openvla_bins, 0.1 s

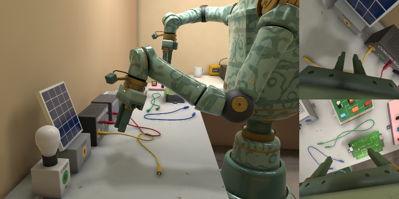R 89 -186 1307, -9 96 27, 26 -23 94, 110. L -88 80 758, -33 93 13, -41 -27 87, 24. Base. Camera 358, 1 -97 -26

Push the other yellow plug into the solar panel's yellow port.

128 128 128 128 128 128 255 137 131 119 130 106 120 57 128 128 128
